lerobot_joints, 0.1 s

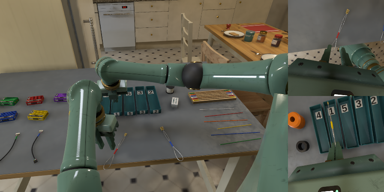R joints 73 17 -59 60 71 -115 120, 662 -236 80, 27 -32 -91, -77 -64 0, 1. L joints 65 -6 -48 63 96 -134 32, 524 -35 73, -10 -12 -99, -92 -37 14, 30. Torso joints 309. Camera 191 228 556, 46 -67 -58, -83 -56 -2
{"right_j1.pos": 73.1, "right_j2.pos": 17.4, "right_j3.pos": -58.5, "right_j4.pos": 60.4, "right_j5.pos": 71.0, "right_j6.pos": -114.9, "right_j7.pos": 120.1, "right_grip.pos": 1, "left_j1.pos": 65.2, "left_j2.pos": -6.0, "left_j3.pos": -48.0, "left_j4.pos": 63.3, "left_j5.pos": 96.5, "left_j6.pos": -133.9, "left_j7.pos": 32.2, "left_grip.pos": 27, "t1.pos": 308.8}

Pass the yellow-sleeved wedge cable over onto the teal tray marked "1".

{"right_j1.pos": 73.0, "right_j2.pos": 17.5, "right_j3.pos": -58.6, "right_j4.pos": 60.6, "right_j5.pos": 70.6, "right_j6.pos": -114.6, "right_j7.pos": 120.1, "right_grip.pos": 0, "left_j1.pos": 64.3, "left_j2.pos": -6.7, "left_j3.pos": -50.8, "left_j4.pos": 64.6, "left_j5.pos": 92.4, "left_j6.pos": -133.8, "left_j7.pos": 28.3, "left_grip.pos": 27, "t1.pos": 308.8}
